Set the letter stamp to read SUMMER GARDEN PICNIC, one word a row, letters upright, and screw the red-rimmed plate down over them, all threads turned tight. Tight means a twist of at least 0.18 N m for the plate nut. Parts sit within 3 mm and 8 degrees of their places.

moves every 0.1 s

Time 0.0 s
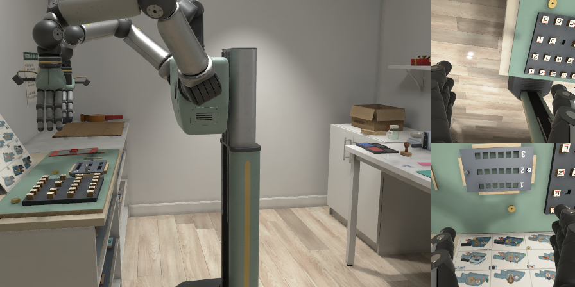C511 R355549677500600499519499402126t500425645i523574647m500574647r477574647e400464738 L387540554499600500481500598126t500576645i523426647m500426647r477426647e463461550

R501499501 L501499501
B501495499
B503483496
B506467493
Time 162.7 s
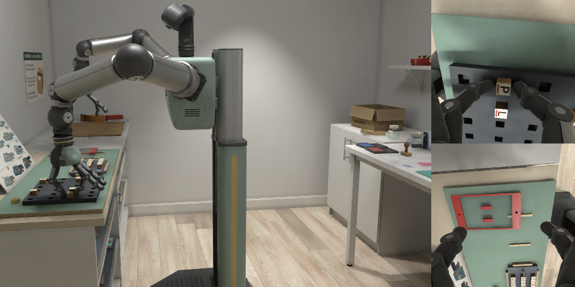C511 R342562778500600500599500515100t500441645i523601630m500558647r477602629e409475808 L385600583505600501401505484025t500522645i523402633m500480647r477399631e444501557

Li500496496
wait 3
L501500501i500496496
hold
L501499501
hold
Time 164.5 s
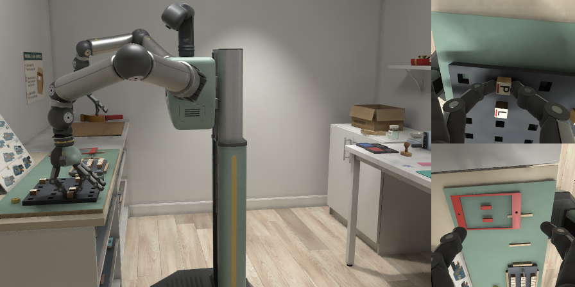C511 R342562778500600500599500515100t500441645i523601630m500558647r477602629e409475808 L385600584505600501401505484014t500517645i523403634m500486646r477401633e444501557

Li500505504m500522489r500507505
Lt500484493i500506505m500523489r500507505
L501495500i500507505r500507505
L501486500i500505503r500507504
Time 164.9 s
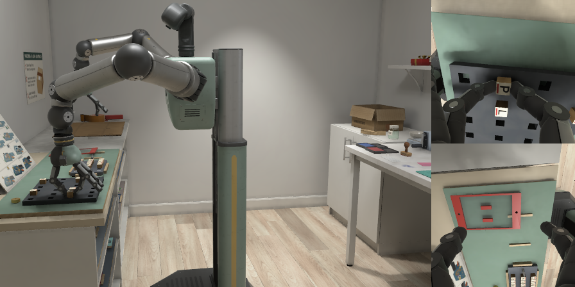C511 R342562778500600500599500515100t500441645i523601630m500558647r477602629e409475808 L385599584505600501401505484013t500517644i523410639m500486646r477409639e444501557

L500477504i500503502r500507504e500488503
L501469512i500504502r500505503
L501471526i500505503r500506503
L501480542
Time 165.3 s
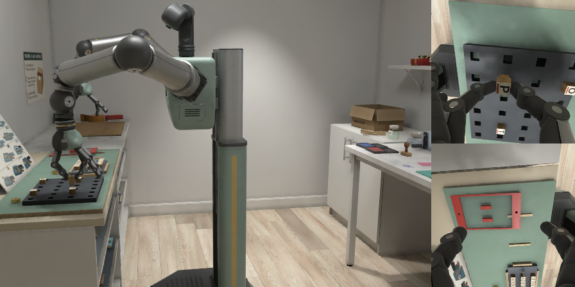C511 R342562778500600500599500515100t500441645i523601630m500558647r477602629e409475808 L385587591504600501401504484013t500517644i523415642m500486646r477417643e444496558

L500490552i500504502
L500497556r500504502e469488520
L500499556e467489523
L500499555i500502501e467491525
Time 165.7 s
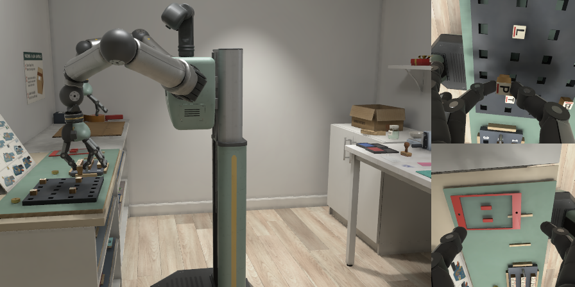C511 R342562778500600500599500515100t500441645i523601630m500558647r477602629e409475808 L384586615505600500401505484013t500517644i523418644m500486646r477421645e433491566

L501500556e465494528
L501500556e465494531
L500500554e467494533
L500499555
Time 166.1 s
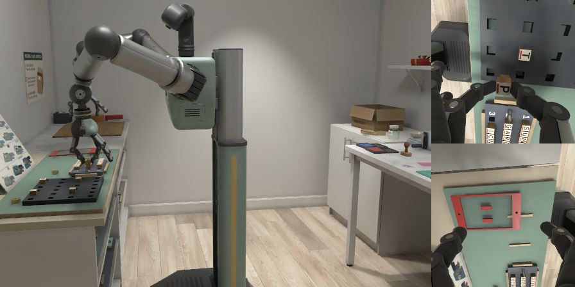C511 R342562778500600500599500515100t500441645i523601630m500558647r477602629e409475808 L384586640505600500401505484013t500517644i523419644m500486646r477422645e418487579

L500499554
L500499554
L501501550
L501503544
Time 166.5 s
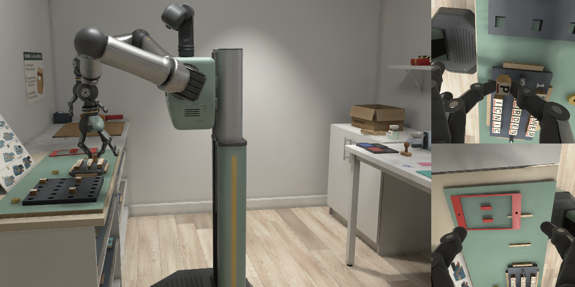C511 R342562778500600500599500515100t500441645i523601630m500558647r477602629e409475808 L384587663505600501401505484013t500517644i523419644m500486646r477422645e406487596

L501508536e482504533
L500514525
L501517515
L501516506500500501500
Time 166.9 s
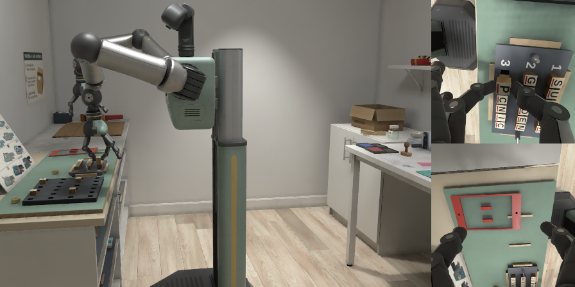C511 R342562778500600500599500515100t500441645i523601630m500558647r477602629e409475808 L384593673505600501401505484013t500517644i523419644m500486646r477422645e399490607

L501511500
hold
hold
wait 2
L501500499
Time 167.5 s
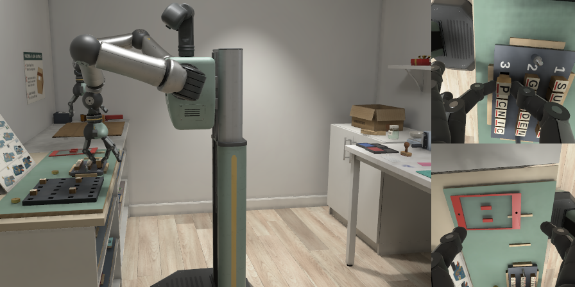C511 R342562778500600500599500515100t500441645i523601630m500558647r477602629e409475808 L384595673505600500401505484013t500517644i523419644m500486646r477422645e398492608

L501500498
hold
hold
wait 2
L501501500
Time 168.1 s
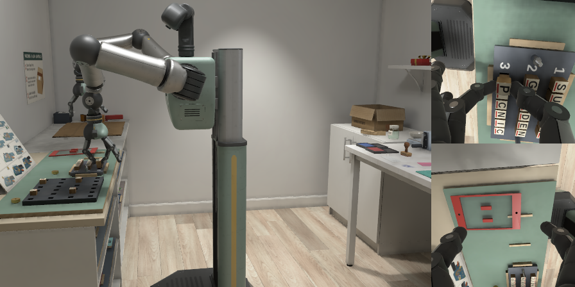C511 R342562778500600500599500515100t500441645i523601630m500558647r477602629e409475808 L384595673505600500401505484013t500517644i523419644m500486646r477422645e398492608

L502502500
L502503500
L501503499
L501503499
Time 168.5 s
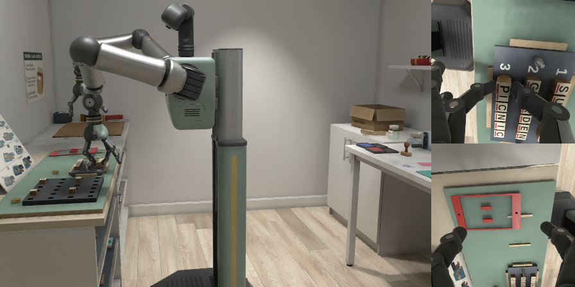C511 R342562778500600500599500515100t500441645i523601630m500558647r477602629e409475808 L384597673505600500401505484013t500517644i523419644m500486646r477422645e398493608

L501503500
L501503500
L501504499
L501504499
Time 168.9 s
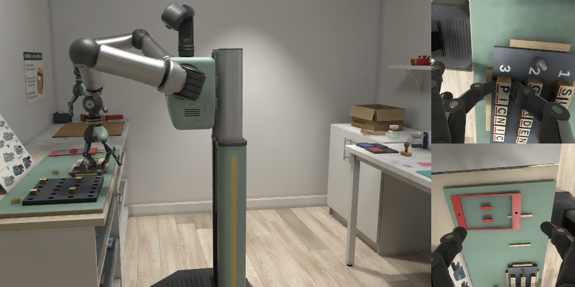C511 R342562778500600500599500515100t500441645i523601630m500558647r477602629e409475808 L384598673505600500401505484013t500517644i523419644m500486646r477422645e397494608

L501504500
L501503500
L502502499
hold
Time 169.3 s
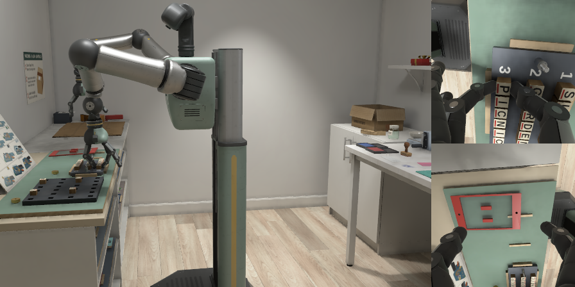C511 R342562778500600500599500515100t500441645i523601630m500558647r477602629e409475808 L384600673505600500401505484013t500517644i523419644m500486646r477422645e397495609

hold
hold
hold
hold
hold
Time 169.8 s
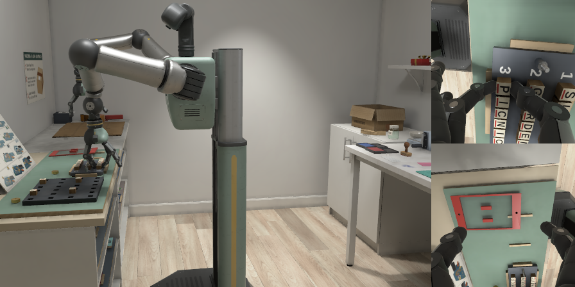C511 R342562778500600500599500515100t500441645i523601630m500558647r477602629e409475808 L384600673505600500401505484013t500517644i523419644m500486646r477422645e397495608

R499503496500507500500t500504500m500498500 L501499499t500489496i500501500m500516494
R496508493501515500500t500507500m500495500 Lt500497499m500505499
R495510493501518500500t500510500m500491500 L501499500t500501500i500499500m500499500
R495510492501518500500t500510500m500489500 Li500499500
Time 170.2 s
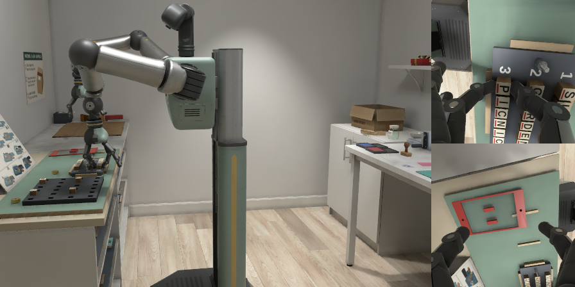C511 R340565776501600500600499498090t500446645i523601630m500554647r477602629e406476807 L384600673505600500401505484015t500518645i523420644m500485647r477422645e397495608

R496510492500518500500m500488500 L501498500t500501500
R496510492500518500500t500505500m500488500 L501496499t500501500m500500499
R495510493501518500500t500505499m500490500 L501490499t500503500m500497500
R495510493501517500500t500506499m500495500 L501482498t500508500i500492495m500492500r500491495
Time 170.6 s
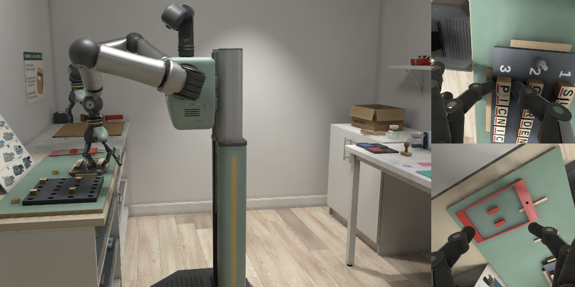C511 R338570773502600501596499471069t500453645i523601630m500540647r477602629e402479805 L385598673505600500401505484019t500519645i523419644m500483646r477422645e397494608

R496510493500517500500t500507500m500496500 L501473491t500511500i500488493m500489500r500486492
R496510493500517500500t500497500m500498500 L501467482t500511500i500487492m500489500r500484491
R496510492500518500500t500504500i500500499m500487498r500498502 L501468468i500489492r500485490e522479471
R496510492501518500500t500501500i500501499m500499500r500501500 L501473455t500504500r500489491e527483463
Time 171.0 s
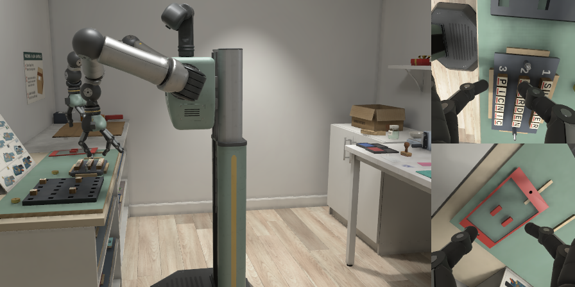C511 R335575771503600500585498447061t500456645i523601631m500535646r477602629e398482803 L384585665504600501401504484041t500530645i523405636m500472646r477405636e404486600

R496511493501517500500t500505500 L501480448i500496496r500494495e530490459
R496511494500517500500t500501500i500503497m500503501 L501484445e532493461
R497512495500518500500t500504500i500504496m500503500 L501487445500499499500i500495496e535488467
R497512495500518500500 L501487445r500497497e535488471
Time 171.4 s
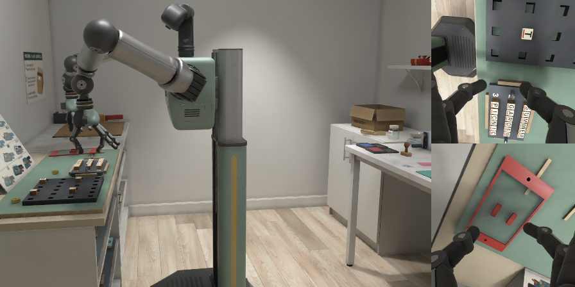C511 R333580768503600500567498426058t500459645i523600632m500535647r477601630e394486801 L384578642505600501401505484044t500531645i523405636m500470646r477400631e419481583

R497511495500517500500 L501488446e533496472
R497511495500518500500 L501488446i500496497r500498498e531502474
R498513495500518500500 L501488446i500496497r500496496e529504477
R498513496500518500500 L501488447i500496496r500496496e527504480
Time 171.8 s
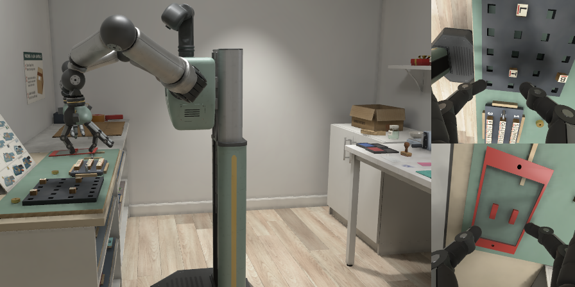C511 R331586766504600499545498411057t500461645i523600632m500537646r477601630e391490799 L384573619505600502401505484044t500531645i523401633m500470646r477400632e433481570

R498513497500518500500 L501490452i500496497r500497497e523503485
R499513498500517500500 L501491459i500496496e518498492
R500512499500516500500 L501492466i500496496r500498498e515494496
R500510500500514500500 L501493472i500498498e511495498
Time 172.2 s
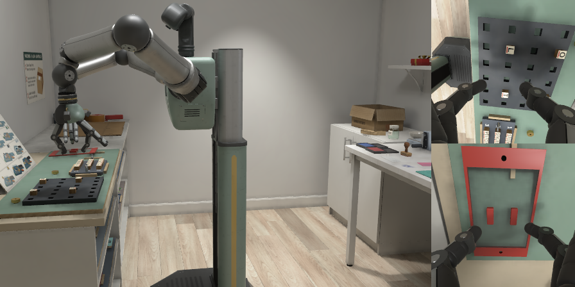C511 R330592765505600498521498402057t500462645i523600632m500537646r477601630e389494799 L384569600505600502401505484044t500531645i523398630m500470646r477401632e444481565

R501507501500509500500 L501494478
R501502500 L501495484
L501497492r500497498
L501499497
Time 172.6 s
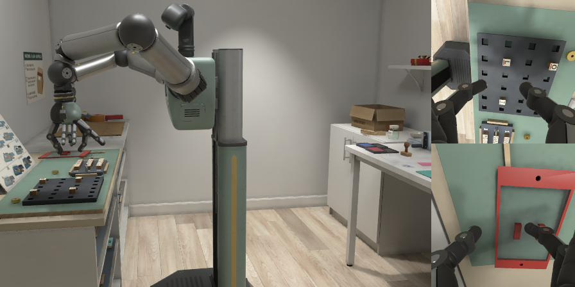C511 R330594765505600498512498401057t500462645i523600632m500537646r477601630e389496799 L384567593505600501401505484044t500531645i523397629m500470646r477402633e447481563

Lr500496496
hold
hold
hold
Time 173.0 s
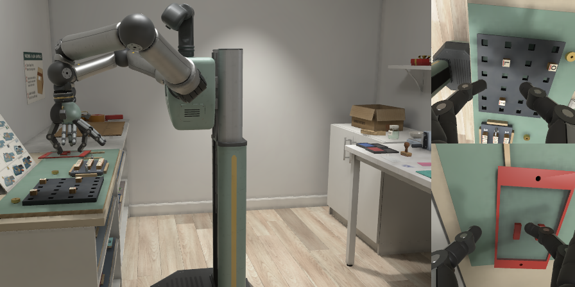C511 R330594765505600498513498401057t500462645i523600632m500537646r477601630e389496799 L384567593505600501401505484044t500531645i523397629m500470646r477398629e447481563

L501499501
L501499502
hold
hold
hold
